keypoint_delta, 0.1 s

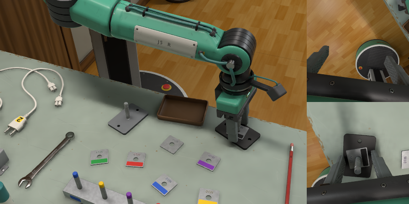R 150 647 581, 10 99 -7, -53 -1 -85, 51. L 272 397 771, 0 100 0, -97 0 -24, 110. Camera 1446, -5 69 72, 100 7 0

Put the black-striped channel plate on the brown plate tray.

R501499501484501476513501524 L500500500501500500501500500
